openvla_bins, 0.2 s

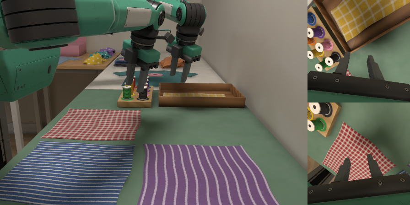R -56 -54 851, -19 85 48, 68 47 -56, 40. L 85 -94 988, -14 84 53, 68 47 -56, 41. Base. Camera 321, 1 -96 -29

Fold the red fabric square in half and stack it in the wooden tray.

116 135 115 122 108 116 93 103 131 125 121 107 117 94 128 128 128
